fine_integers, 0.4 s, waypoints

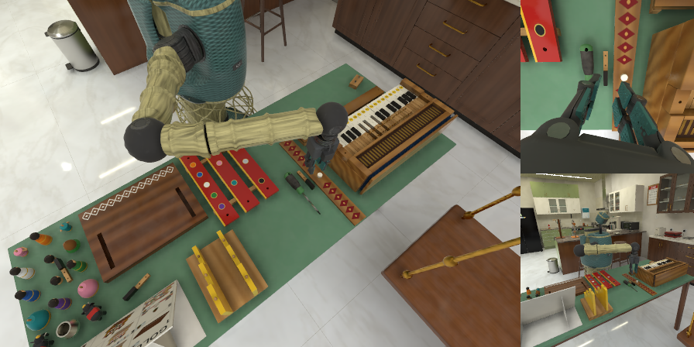R 766 -245 145, 0 0 -100, 55 84 0, 32. Base. Camera 904 -714 890, -31 38 -87, 79 62 -1
76633,-24476,14504,-8940,-30106,-50,3178,0,0,0

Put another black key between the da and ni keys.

76563,-24706,9483,-4418,-31037,-40,3178,7,0,3
